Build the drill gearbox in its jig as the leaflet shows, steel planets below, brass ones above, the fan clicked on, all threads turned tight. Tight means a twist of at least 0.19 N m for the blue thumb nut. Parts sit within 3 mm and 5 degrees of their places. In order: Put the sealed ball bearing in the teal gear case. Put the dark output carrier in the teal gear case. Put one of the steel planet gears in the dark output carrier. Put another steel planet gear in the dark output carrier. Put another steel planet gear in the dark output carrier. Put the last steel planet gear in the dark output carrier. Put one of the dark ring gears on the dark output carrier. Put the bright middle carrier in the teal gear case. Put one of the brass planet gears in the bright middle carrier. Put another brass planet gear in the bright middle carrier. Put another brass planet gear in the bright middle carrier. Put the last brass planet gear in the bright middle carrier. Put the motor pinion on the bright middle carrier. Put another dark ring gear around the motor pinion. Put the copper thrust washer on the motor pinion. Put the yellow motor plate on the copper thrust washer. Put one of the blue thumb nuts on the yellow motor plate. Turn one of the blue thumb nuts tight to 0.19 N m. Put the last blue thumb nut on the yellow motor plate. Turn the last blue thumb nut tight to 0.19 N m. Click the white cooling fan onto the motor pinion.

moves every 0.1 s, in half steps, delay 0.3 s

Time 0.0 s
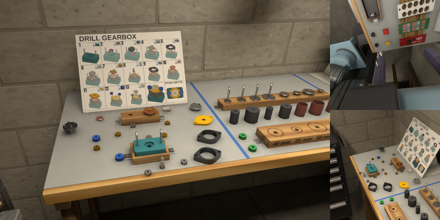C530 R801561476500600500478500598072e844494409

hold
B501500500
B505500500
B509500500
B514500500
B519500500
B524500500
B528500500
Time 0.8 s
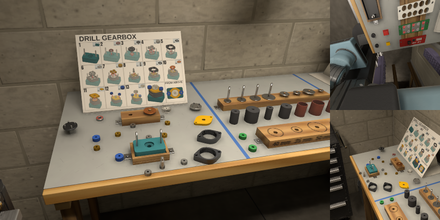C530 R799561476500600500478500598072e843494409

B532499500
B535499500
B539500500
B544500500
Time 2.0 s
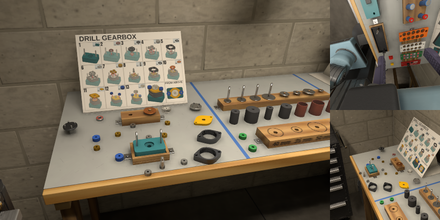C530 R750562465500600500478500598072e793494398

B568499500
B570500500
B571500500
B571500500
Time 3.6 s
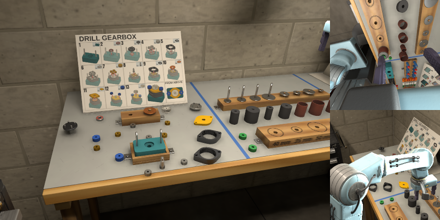C530 R631562439500600500478500598072e674494372

B555500499
B551500499
B548499500
B545499500
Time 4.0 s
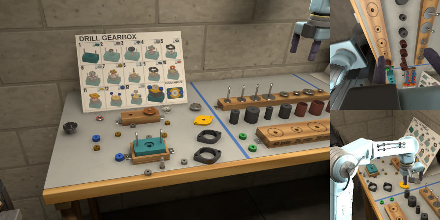C530 R605561433500600500478500598072e648494366

B541500500
B537501500
B533500500
B529499500
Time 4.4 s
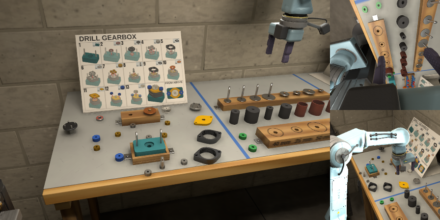C530 R584562429500600500478500598072e627494361

B524500500
hold
hold
hold
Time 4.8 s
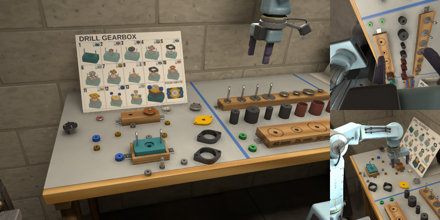C530 R569562425500600500478500598072e612494358

hold
B501500497
B501500487
B500500472
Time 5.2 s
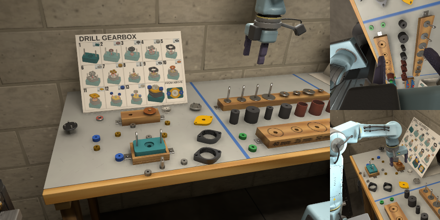C530 R567561425500600500478500598072e610494357

B500500457
B500500444
B500500436
B500500433
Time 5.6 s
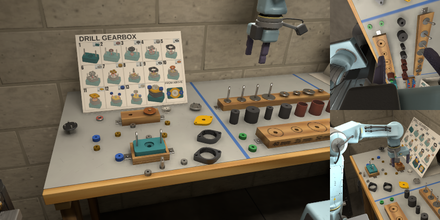C530 R570561428500600500482500598072e610494359

B500500433
B500500439
B500500449
B500500462
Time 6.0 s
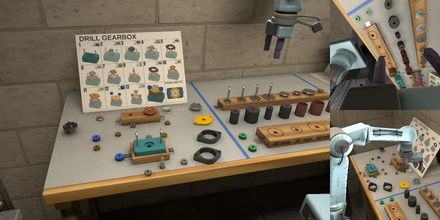C530 R586561440500600500501500600072e613494365

B500500478
hold
hold
hold
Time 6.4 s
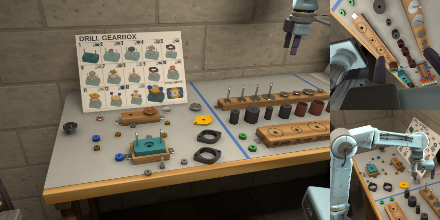C530 R601561447500600500516500599072e616494369

hold
hold
R486500493500504498500
R469502486500508498500
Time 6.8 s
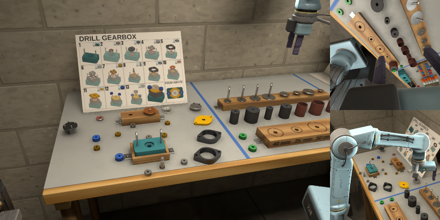C530 R603561448500600500518500598072e617494369

R442504472498514496500
R419506460497520492500
R395506450497526490500
R384508444497530490500
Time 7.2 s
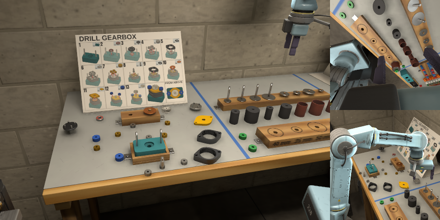C530 R599562446501600500523500597072e616494369

R378508441495532490500
R376508441495532490500
R378508441495532490500
R378508439493532491500
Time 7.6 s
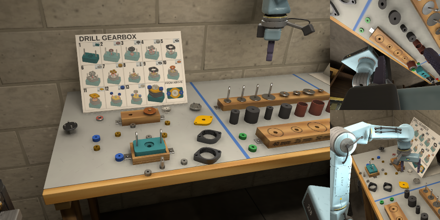C530 R575563435508600496542500591072e611495367

R378508439493532491500
R378510441491530491500
R376508441490530493500
R378508441490532493500
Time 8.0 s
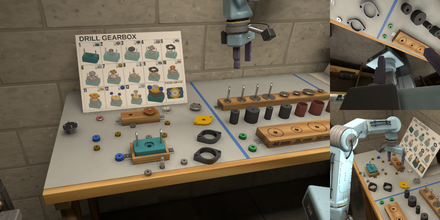C530 R548565422514598489563500578072e597498369

R376508439490532493500
R378510441490530495500
R390508446490528497500
R407506455492524497500
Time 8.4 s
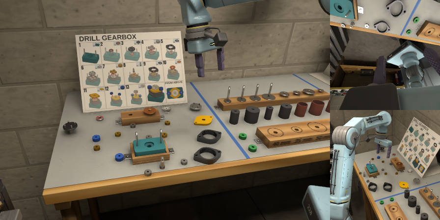C530 R521566409516596479580499560072e579507370

R434504469494516498500
R461502483496510500500
R482500493
hold
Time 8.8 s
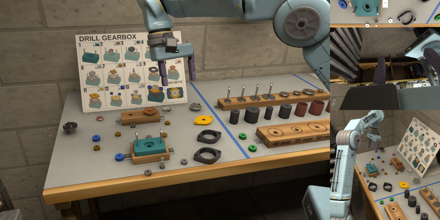C530 R498568398515594471590499544072e562519371

hold
hold
hold
hold
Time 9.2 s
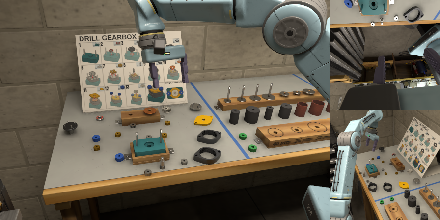C530 R494568396514594469591500541072e558523372

hold
Re503500510
hold
R500500502500502500466e505498514
R494502504498506500500e501502516
R489506513498512500500
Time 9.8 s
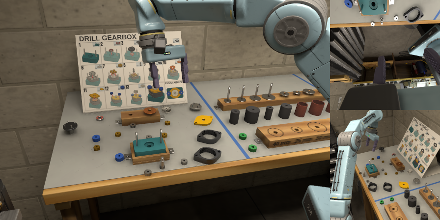C530 R494568396514594469591500541072e558523373

R476516522496526498500
R464526533494540498500
R450536551492556499500
R442542560490570499500
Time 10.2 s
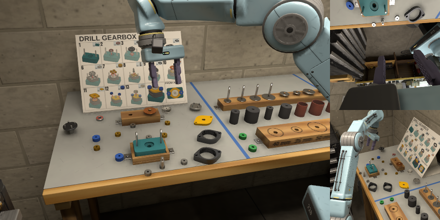C530 R493569398512594467593500537046e558524376

R439546564490574501500
R437548568490576503500
R437546568490580505500
R439546568490580505500
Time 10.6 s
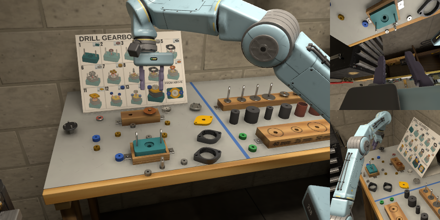C530 R483576408499592460600500496038e552536384

R441546566491578507500
R441548566493580510500
R441546562495580512500
R444544560495578512500
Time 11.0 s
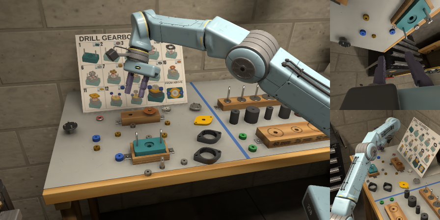C530 R470586422473588461581499442038e548548393

R446546560497580512500
R446548558499580512500
R448542550501574512500
R455538547503566510500
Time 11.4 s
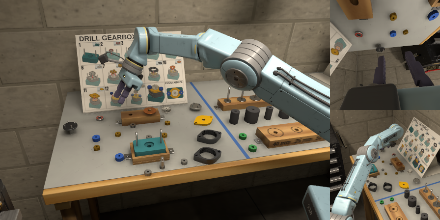C530 R457596436449584480535499406038e546553393

R461532539503560508500
R466528534503552508500
R468524528505542508500
R476516522506532506500
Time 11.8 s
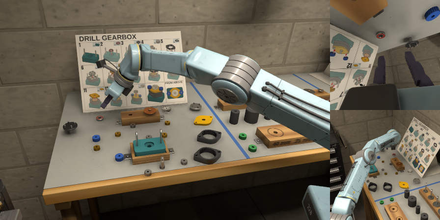C530 R447606447441580511480499402038e540562390

R487512511504520502500e513570547
R494508502e512546533
R498504500500502502500e505516514
hold
